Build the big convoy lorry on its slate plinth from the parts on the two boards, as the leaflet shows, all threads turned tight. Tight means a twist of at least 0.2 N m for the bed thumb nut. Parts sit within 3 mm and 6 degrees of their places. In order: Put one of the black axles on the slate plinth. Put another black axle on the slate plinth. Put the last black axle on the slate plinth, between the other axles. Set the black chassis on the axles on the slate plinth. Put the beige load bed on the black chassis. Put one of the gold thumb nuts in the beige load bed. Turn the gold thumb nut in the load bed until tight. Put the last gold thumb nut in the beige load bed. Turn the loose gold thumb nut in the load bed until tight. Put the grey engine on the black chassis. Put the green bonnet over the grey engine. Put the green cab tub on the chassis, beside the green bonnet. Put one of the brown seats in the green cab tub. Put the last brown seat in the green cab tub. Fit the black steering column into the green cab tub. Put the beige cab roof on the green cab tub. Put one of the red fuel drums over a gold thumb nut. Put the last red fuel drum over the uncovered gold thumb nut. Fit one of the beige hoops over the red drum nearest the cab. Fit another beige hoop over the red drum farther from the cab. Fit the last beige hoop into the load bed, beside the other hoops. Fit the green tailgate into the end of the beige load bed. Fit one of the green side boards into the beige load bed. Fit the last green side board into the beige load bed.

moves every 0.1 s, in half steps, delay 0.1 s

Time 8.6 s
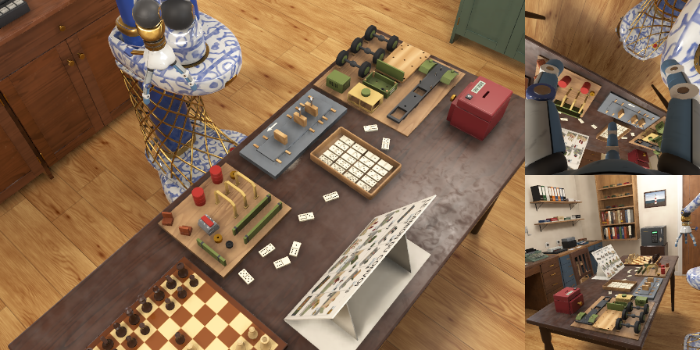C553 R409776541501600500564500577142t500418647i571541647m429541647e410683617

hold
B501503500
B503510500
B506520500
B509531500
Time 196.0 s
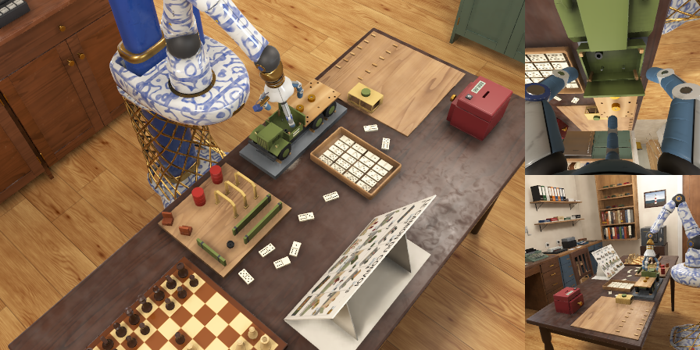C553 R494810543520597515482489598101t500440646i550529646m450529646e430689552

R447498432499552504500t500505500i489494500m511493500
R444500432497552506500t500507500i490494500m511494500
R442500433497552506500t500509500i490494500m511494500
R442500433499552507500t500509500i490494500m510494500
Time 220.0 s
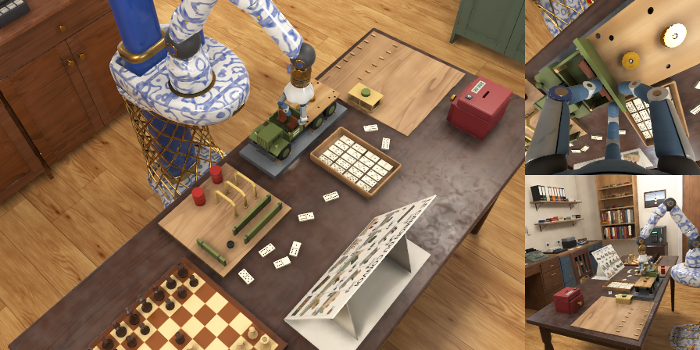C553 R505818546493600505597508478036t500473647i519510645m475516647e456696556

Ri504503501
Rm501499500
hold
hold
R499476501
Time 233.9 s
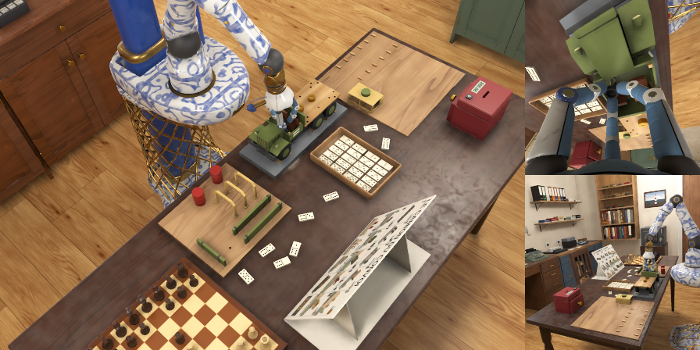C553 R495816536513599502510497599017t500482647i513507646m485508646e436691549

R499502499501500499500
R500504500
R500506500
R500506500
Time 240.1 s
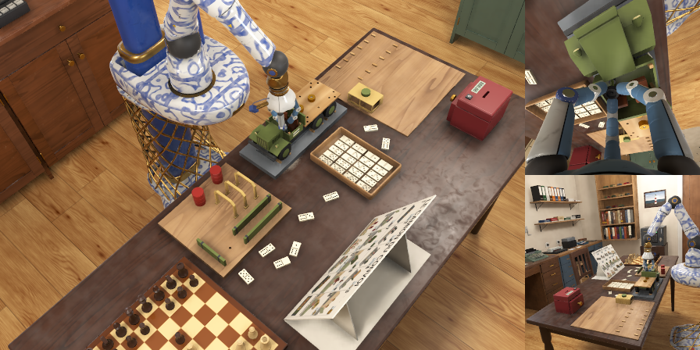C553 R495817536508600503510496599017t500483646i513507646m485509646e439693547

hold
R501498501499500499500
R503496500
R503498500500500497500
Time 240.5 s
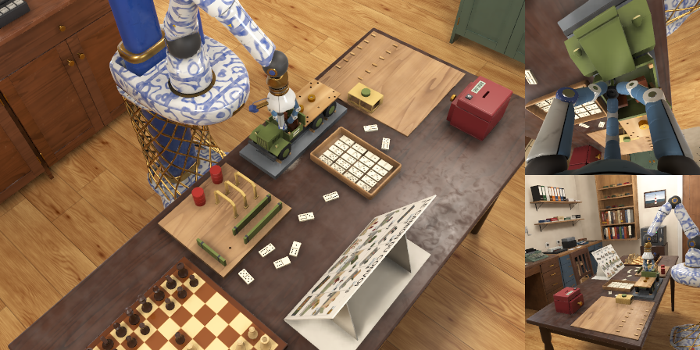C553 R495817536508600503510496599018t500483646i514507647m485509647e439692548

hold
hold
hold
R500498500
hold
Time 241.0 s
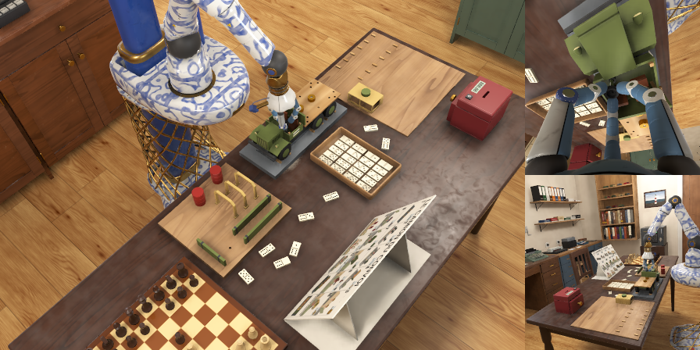C553 R495817536509600503510496599018t500483646i514507647m485509647e438692547

hold
hold
R501500501
R500500503
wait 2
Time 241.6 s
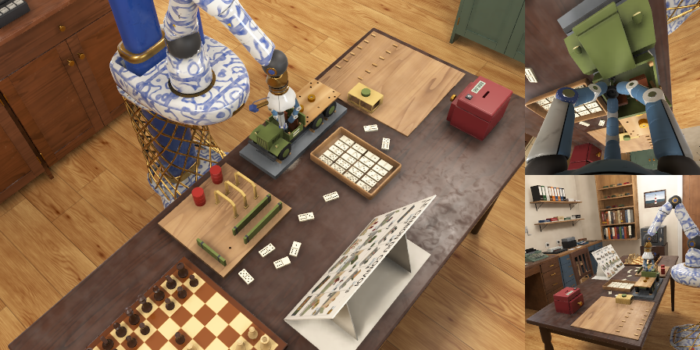C553 R496817537509600503510496599018t500483646i514507647m485509647e438692548

R500502500
R500504500
R500506500i494496497m506495497
R500506500
R500506500
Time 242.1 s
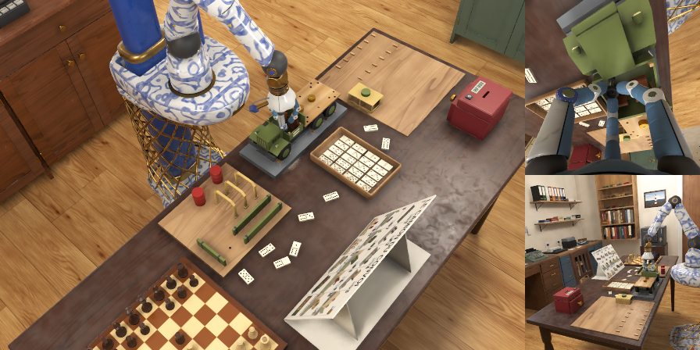C553 R496818537509600503510496599017t500483646i514508647m485509647e439693547

R500508500
R500510500
R500510500
R500508500
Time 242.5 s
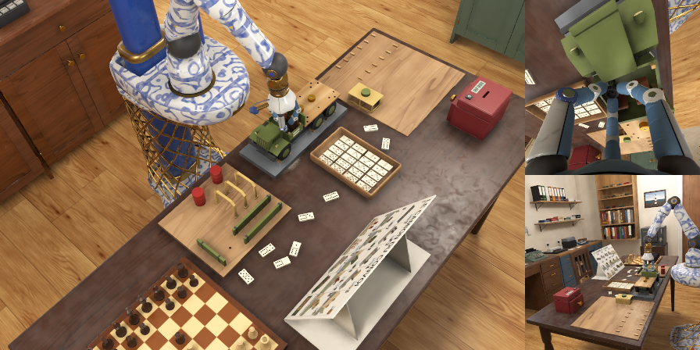C553 R496820537509600503511496599017t500483646i514508647m485509647e440694546

hold
hold
hold
Rt500505498i495497498m504496498
Rt500502499i498499499m501499499
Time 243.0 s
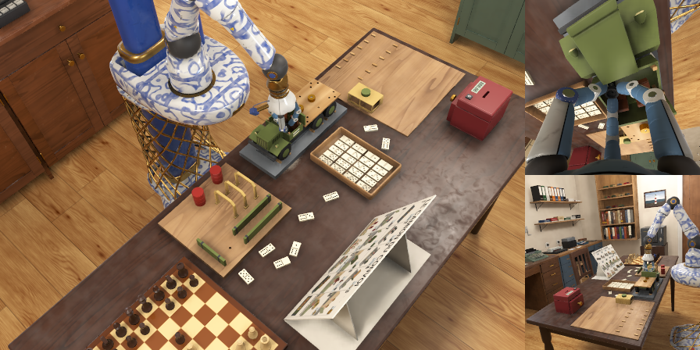C553 R496820537509600503510496599017t500483646i513508647m485509647e441694546

Rt500499500i501500500m499500500
Ri501500500m499501500
Rt500498500i502501500m499501500
Rt500498500i502501500m498501500
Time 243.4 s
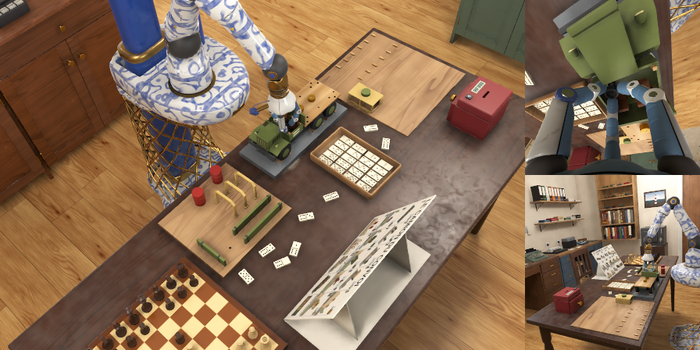C553 R496820537509600503510496599020t500481646i515508647m484510647e441694546

Rt500497500i503501500m498501500
Rt500499500i503502500
hold
hold
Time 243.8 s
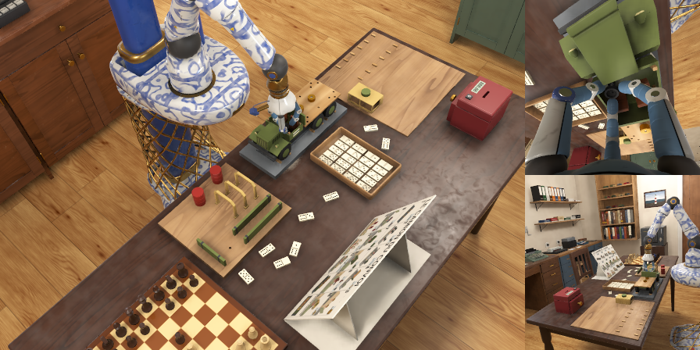C553 R496820537509600503510496599026t500479646i517510647m482511647e441694546

hold
R500472500t500497500i502501500m498501500
R504446504t500492500i507504500m493504500
R530436521499502501500t500490500i508505500m492505500
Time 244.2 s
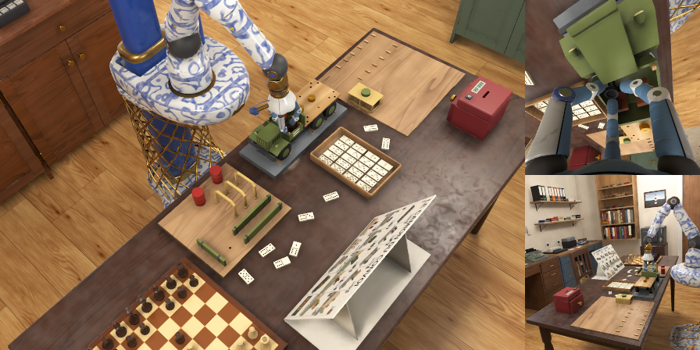C553 R496818537509600503511496599027t500479646i518511647m481511647e439693547

R562444543500502503500t500493500
R593466563499502504500i504502500
R610488574499504504500
R618502580499504504500
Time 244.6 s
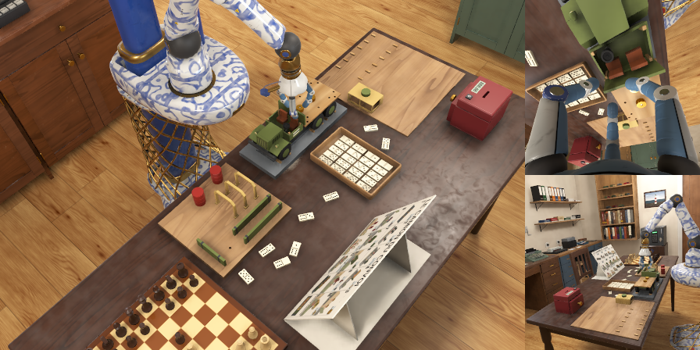C553 R510807547507600502512498599045t500469646i526515647m474516647e446693552

R618508580500504503500
R616520580500504503500
R614532578499504501500
R613546577499504501500
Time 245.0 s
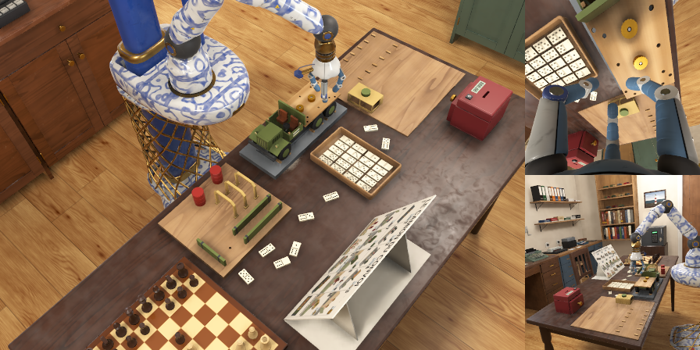C553 R531809562503600501515498599046t500469646i527516647m473516647e462701553

R607558574499504501500
R601566568499504501500
R593564563
R572552550499502499500
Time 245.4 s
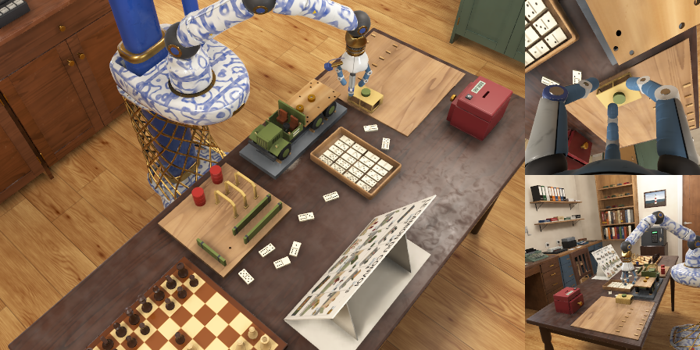C553 R556822579500600500518500598046t500469646i527516647m473516647e488724562

R549536533
R525518514
R508506503
R501500499501500499500
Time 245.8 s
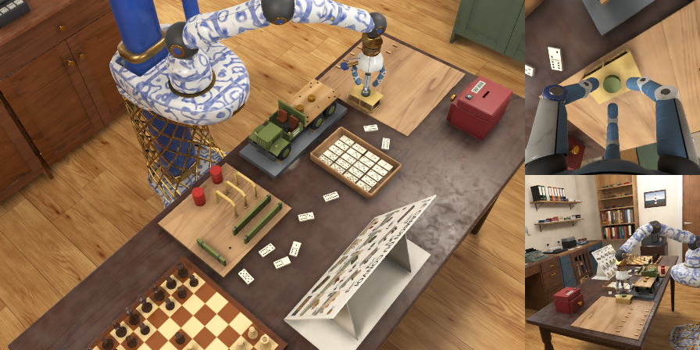C553 R565828585499600500519500598046t500469646i527516647m473516647e493732566

hold
hold
hold
hold
R500512500
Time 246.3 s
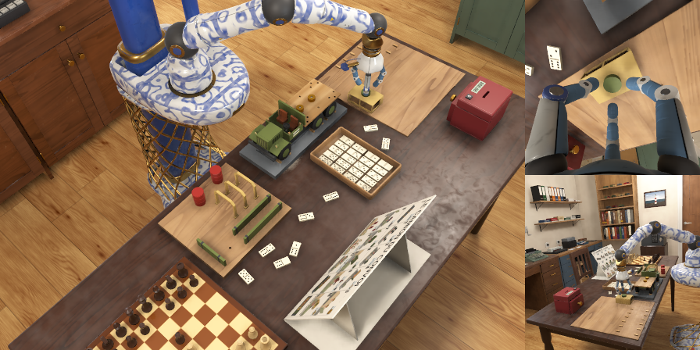C553 R565828585500600500519500598046t500469646i527516647m473516647e493732566

R500524500
R500528500
R499524499
R499514499
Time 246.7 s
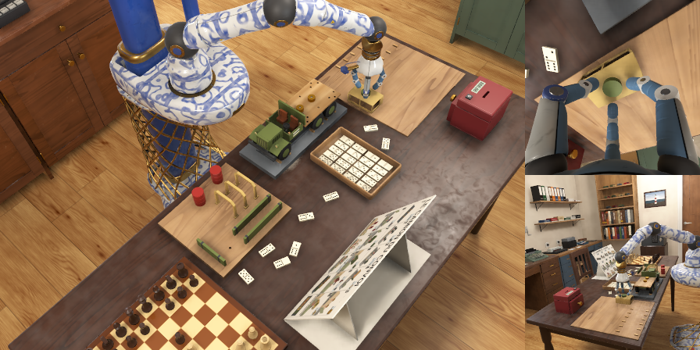C553 R565833585500600500519500598046t500469646i527516647m473516647e495735566

hold
hold
Rt500502500i497498500m503498500
R500500500t500505500i495497500m505497500
hold
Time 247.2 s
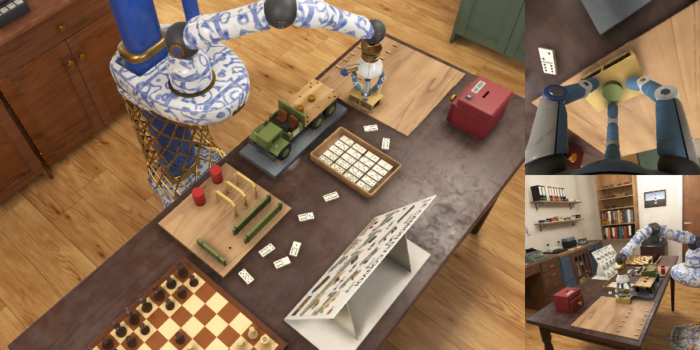C553 R565834585500600500519500598044t500470646i526515647m474515647e495735566

Rt500505500i495497500m505497500
Rt500505500i495497500m505497500
Rt500505500i495497500m505497500
Rt500505500i495497500m505497500
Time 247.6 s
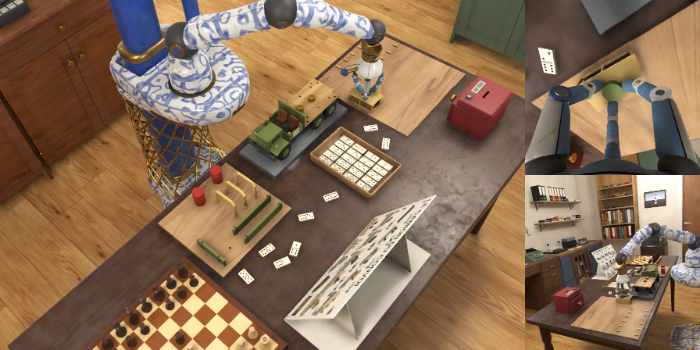C553 R565834585500600500519500598031t500477647i520512647m480512647e495735566

Rt500501500i498499499m501499499
Rt500504498i494497497m505497497
Rt500507497i490494495m509494495
Rt500509496i488493494m512493494
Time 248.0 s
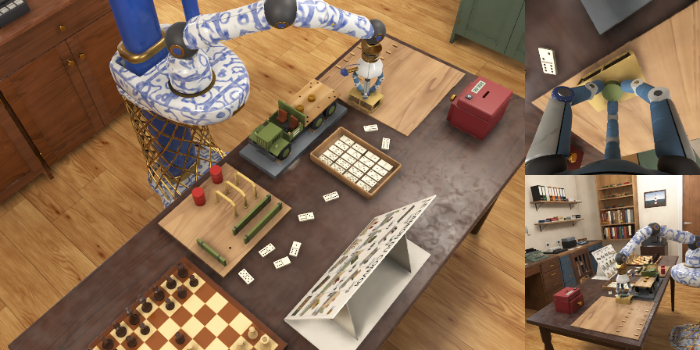C553 R565834585500600500519500598028t500478647i519511647m481511647e495735566

hold
hold
R500474500
R500446500i489493495
R499412499
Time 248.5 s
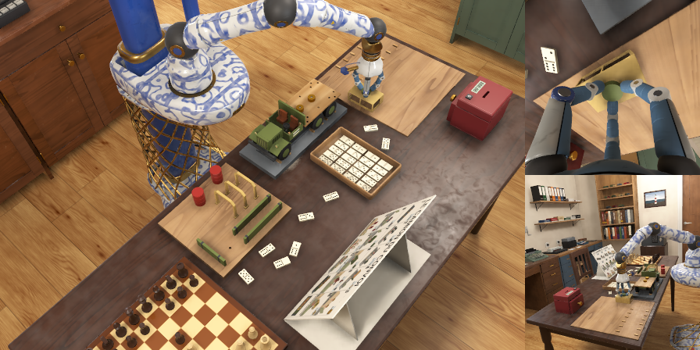C553 R565829585500600500519500598027t500478646i519511646m482511646e494732566

R492392494
R466390480
R435408463
R407436446500502500500
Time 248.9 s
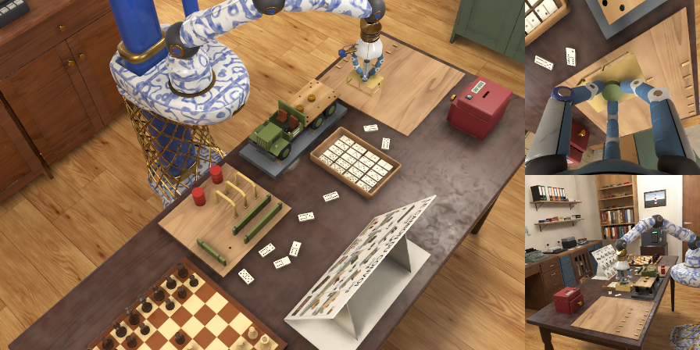C553 R559808581501600500519500598027t500478646i519511646m482511646e484717563

R391462436
R384474432
R384476432
R384476432
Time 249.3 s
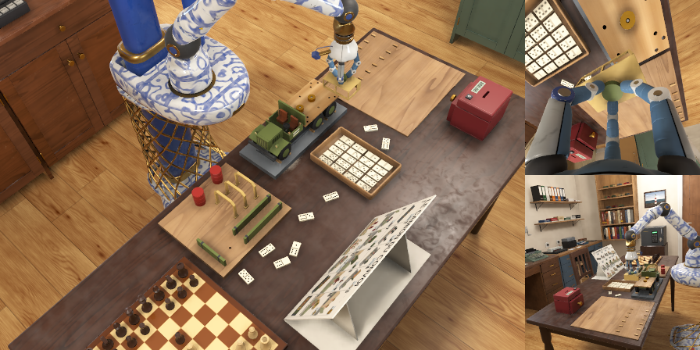C553 R539802569502600500520500598027t500478646i519511646m482511646e469703558

R384478432500502503500
R383482430
R383488433
R387496434
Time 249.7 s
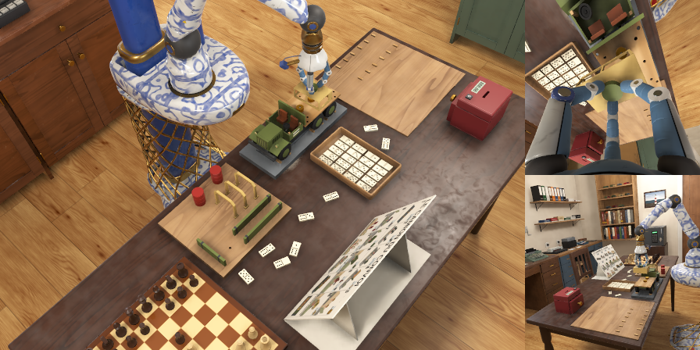C553 R512797553502600500521500598027t500478646i519511646m482511646e443690560

R396504440500502503500
R422516456
R451524473
R477518486
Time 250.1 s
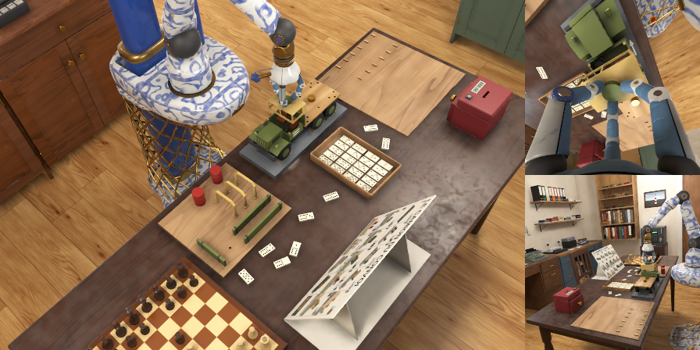C553 R495800544501600500521500598027t500478646i519511646m482511646e434686564

hold
hold
hold
R500500500
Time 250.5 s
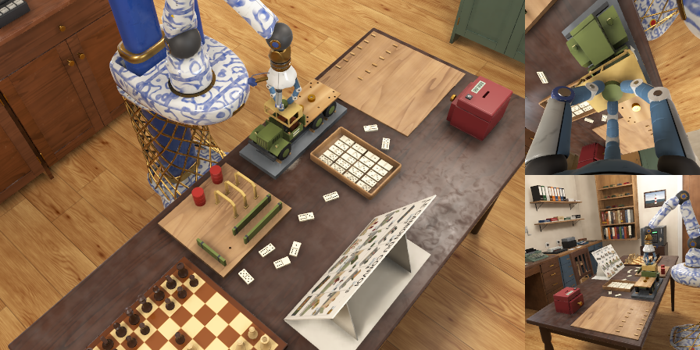C553 R494801543501600500521500598027t500478646i519511646m482511646e434686563

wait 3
Rt500509496m510493495
hold
hold
R500502500
R500508500
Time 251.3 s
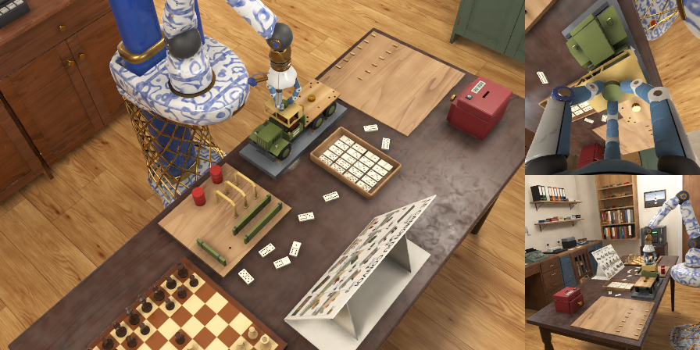C553 R494801543501600500521500598027t500478646i519511646m482511646e434687563

R501510501501500501500
R501510501
R501510501
R500510503
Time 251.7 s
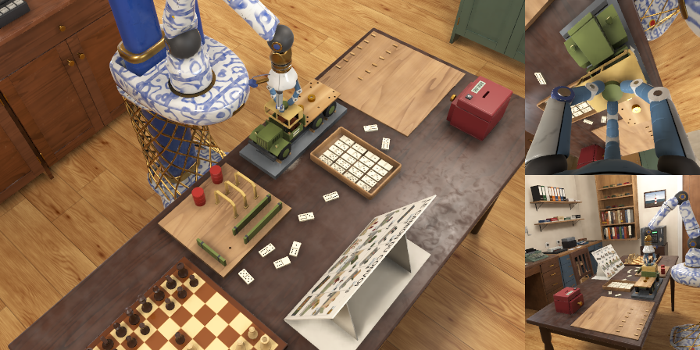C553 R495803543500600500521500598027t500478646i519511646m482511646e436687561

R500510503
R501510501
R500510500
R500512500
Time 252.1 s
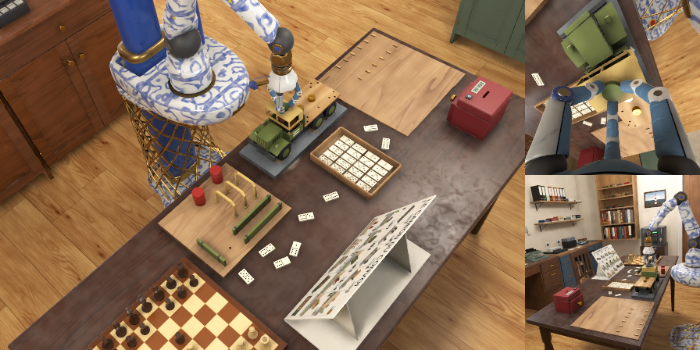C553 R495805543500600500522500598027t500478646i519511646m482511646e437688560

R500512500
R500510500i490492495m510494496
R499508499
R499506499
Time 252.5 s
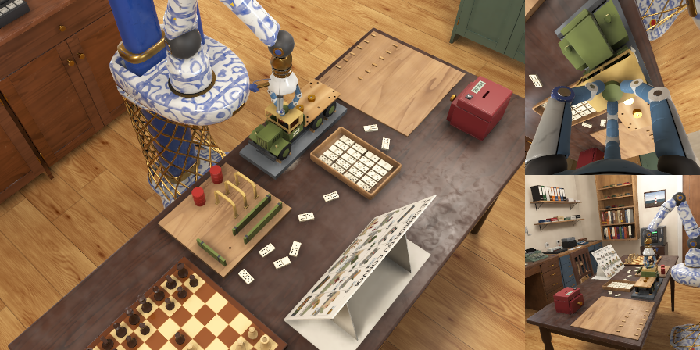C553 R495808543500600500521500598027t500478646i519511646m482511646e438689558

R499504499
R500506500
R500508500
R500510500
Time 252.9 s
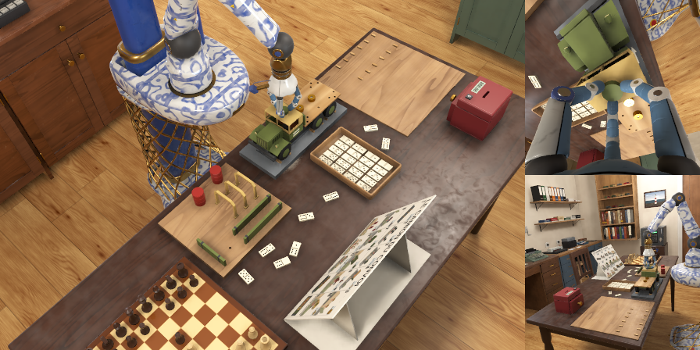C553 R495809543500600500521500598027t500478646i519510646m482511646e439689557

R500510500
hold
R500500500
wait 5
Ri490494496m509494496
Rt500504498i495497498m504497498
Rt500499500i500500501m500500501
Ri501500500m499501500
Rt500499500i502501500m498501500
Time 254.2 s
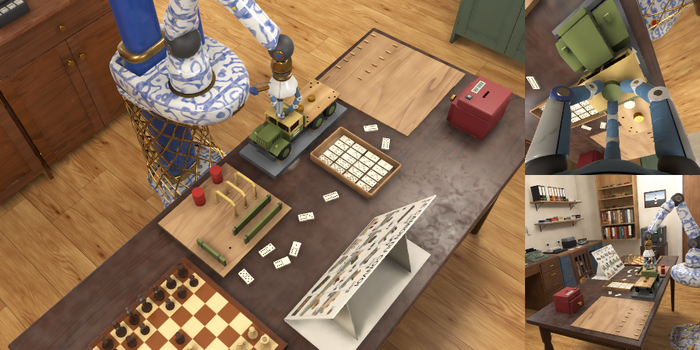C553 R495811543500600500521500598030t500476646i520511647m481511647e440689557

Rt500498500
Rt500497500i503502500m497502500
hold
Rt500499500i503502500m497502500
hold
Rt500501500i503501500m498501500
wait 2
R497476497t500496500i504502500m495503500
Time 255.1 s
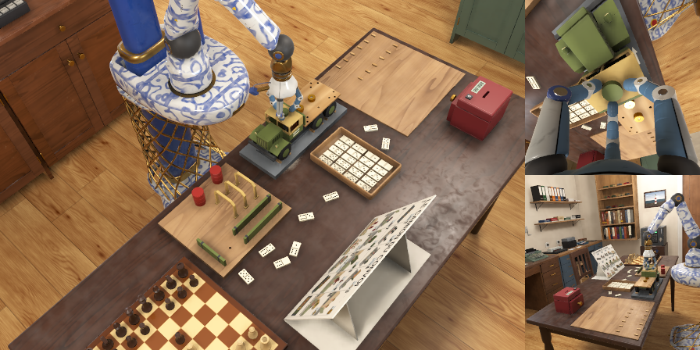C553 R495811543500600500521500598037t500474646i524513646m478513646e440689557

R489454491t500494500i506504500m492504500
R455456469i503503500m495502500
R420476442501500501500
R399492426i499500500
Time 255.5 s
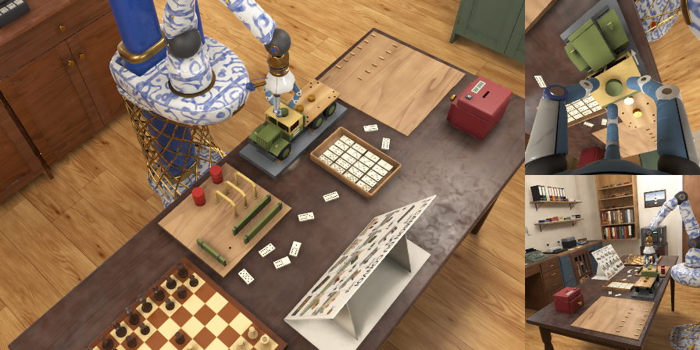C553 R488804539500600500521500598049t500469646i528516646m472516646e431686563

R394500422500498503500m501500500
R394516422
R396536423499498501500
R401556429
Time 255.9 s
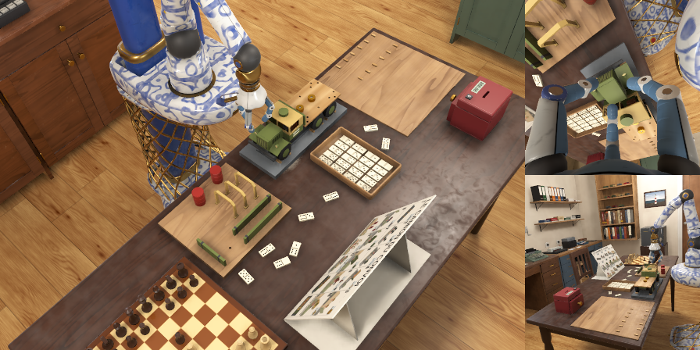C553 R467805522500600501520499598048t500468646i528516646m472516646e426686562

R407566434499498501500
R413572437
R420570442
R438556454
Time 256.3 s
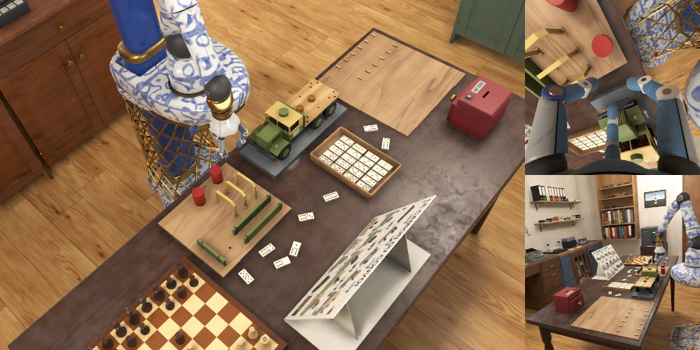C553 R447819508500600501519499598048t500468646i528516646m472516646e423691546

R458536469
R479518484
hold
hold
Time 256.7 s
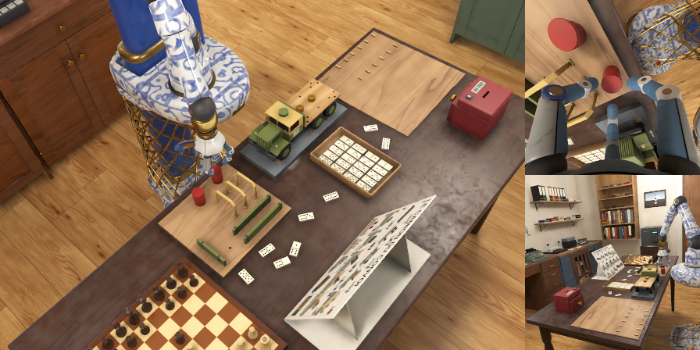C553 R440826503500600500520500598048t500468646i528516646m472516646e421693540

hold
hold
hold
hold
R500518500501498499500
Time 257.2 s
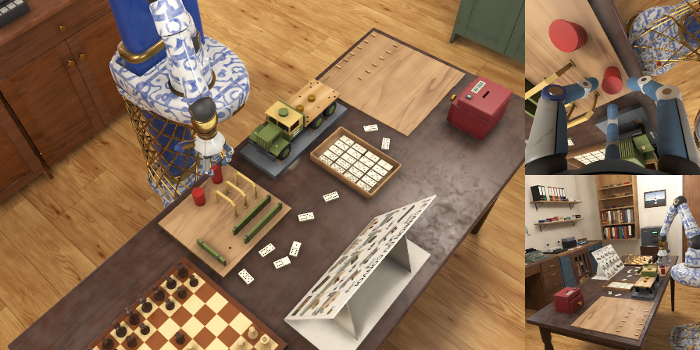C553 R440826503499600500520500598048t500468646i528516646m472516646e421693540

R500536500
R500542500
R500534500
R500520500
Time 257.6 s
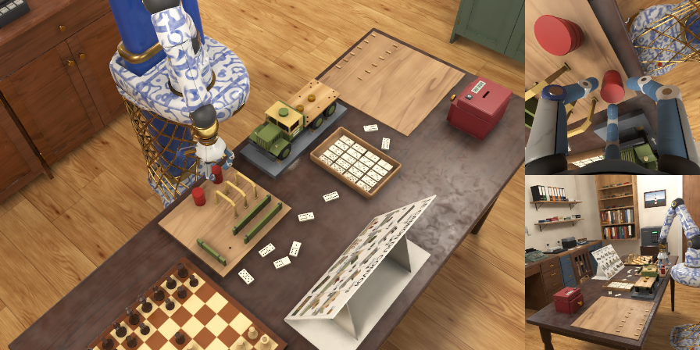C553 R440834503500600501519499598048t500468646i528516646m472516646e423697533

hold
hold
Rt500502500i498499500m502499500
Rt500505500i496498500m503498500
Rm503498500
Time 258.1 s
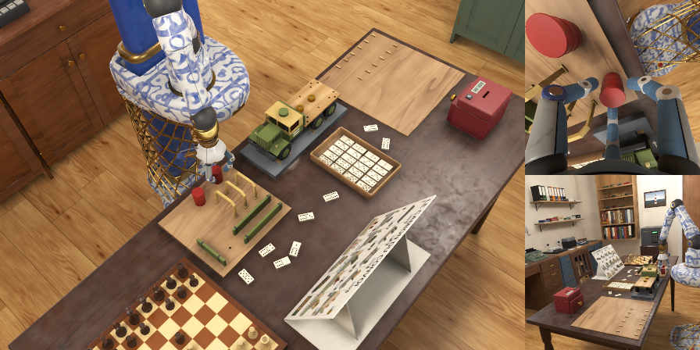C553 R440834502500600501519499598046t500469646i527516646m473516646e423698532

Rt500504500i496498500m503498500
Rt500504500i496498500m503498500
Rt500504500i497498500m503498500
Rt500504500i497498500m503498500
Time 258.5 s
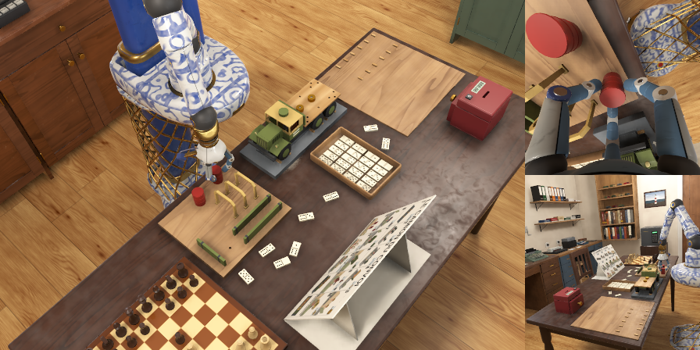C553 R440834502500600501519499598036t500475646i522513646m477514646e423698532

Rt500502500i496498500m503498500
Rt500502499i498498499
Rt500507497i492495496m508495496
Rt500512495i486492493m514492493
Rt500513494i484491492m516491492
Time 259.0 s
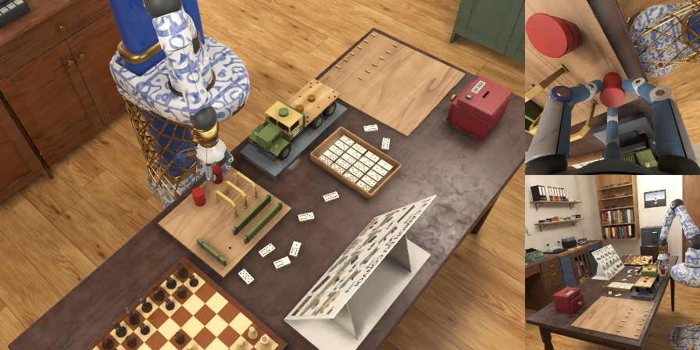C553 R440834502500600501519499598032t500477646i520512646m479512646e423698532

Ri485491493
Rt500512495
hold
hold
R500476500
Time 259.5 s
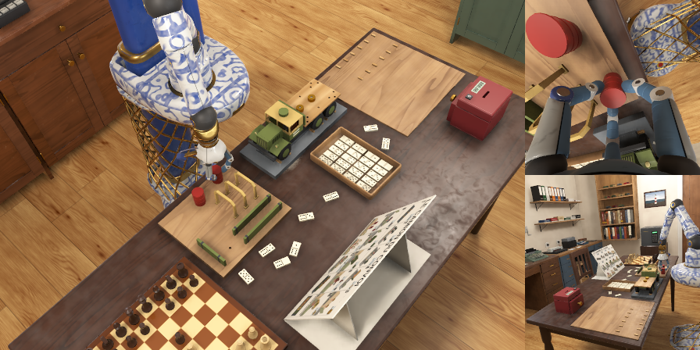C553 R440834502500600501519499598030t500478646i520512646m479512646e423698532

R500446500
R500414503
R506392506
R527392521500494500500
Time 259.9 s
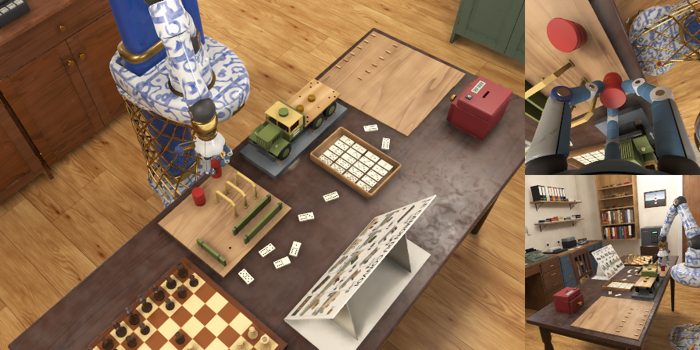C553 R440824503500600500519500598030t500478646i520512646m479512646e420693541

R554406543500488500500
R579434563501482501500
R594458575503480500500
R601472580503478500500
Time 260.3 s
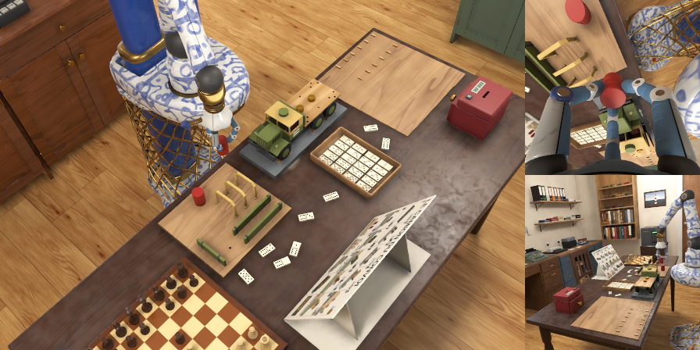C553 R450805511500600499511501599030t500478646i520512646m479512646e422685562

R601474583501478499500
R603474584501476499500
R604476583501476499500
R604480583501478499500
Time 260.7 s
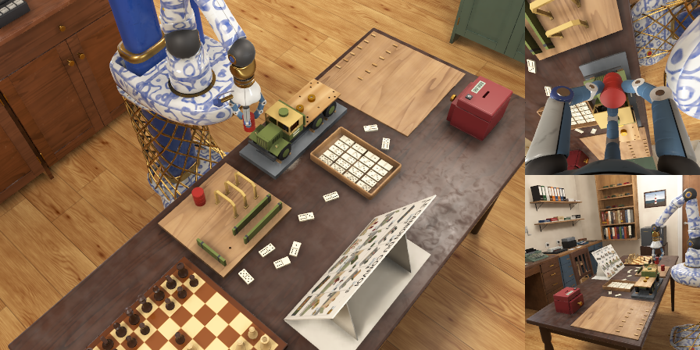C553 R473798530499600499493501600030t500478646i520512646m479512646e426684571

R606486584501478499500
R606496584501476499500
R603510581501476499500
R589540570503480497500
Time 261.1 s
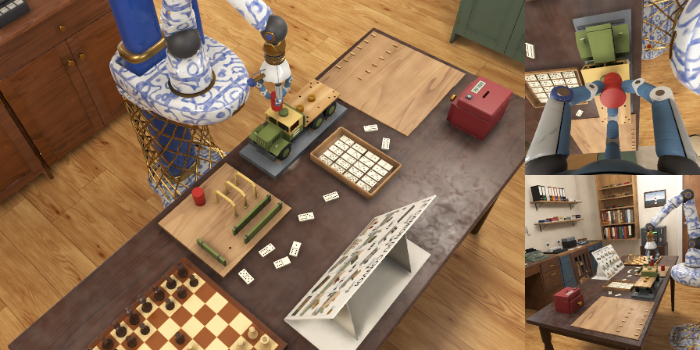C553 R495796548499600498477501597030t500478646i520512646m479512646e434686564

R568566557503486497500
R542570537503492497500
R523556520501496499500
R507530507
